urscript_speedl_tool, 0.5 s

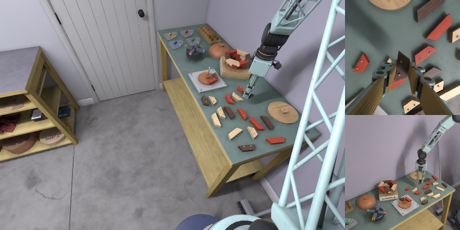R 443 673 701, 1 100 0, -50 0 -86, 29. Base. Camera 795, 0 79 62, 100 0 0

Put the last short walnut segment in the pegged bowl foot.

speedl(in_tool([-0.223, -0.068, -0.093, 0.00, 0.00, -1.44]), a=5)
rq_move(226)
set_base([0.000, 0.000, 0.000])
